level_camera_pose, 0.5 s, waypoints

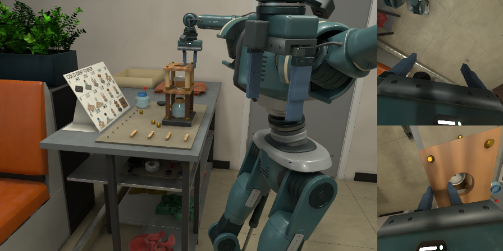R 9 240 1511, 0 100 0, -99 0 16, 35. L 126 122 455, 0 100 0, 27 0 -96, 110. Base. Camera 534, 1 34 94, 100 -2 0
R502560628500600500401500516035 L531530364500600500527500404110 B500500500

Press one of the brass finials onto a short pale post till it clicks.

R502560628499600500401499516050
